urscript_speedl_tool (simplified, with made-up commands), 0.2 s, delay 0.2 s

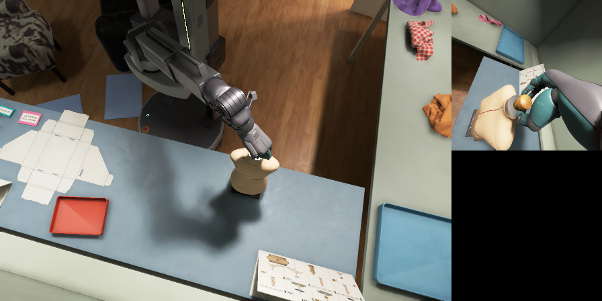R 107 937 347, -2 100 0, 76 1 -65, 36, tips 14 21 122, 24 72 123, 6 72 122, -8 29 70, -18 30 61. Base. Camera 2178, 0 94 34, 100 0 0

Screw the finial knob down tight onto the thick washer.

speedl(in_tool([0.003, -0.002, -0.001, -0.01, -0.01, -0.70]), a=5)
rq_move(223)
set_thumb([0.004, 0.059, -0.021])
set_index([-0.004, -0.038, -0.010])
set_middle([-0.005, -0.020, -0.010])
set_ring([0.001, -0.005, -0.016])
set_little([0.005, -0.002, -0.011])
set_base([0.000, 0.000, 0.00])
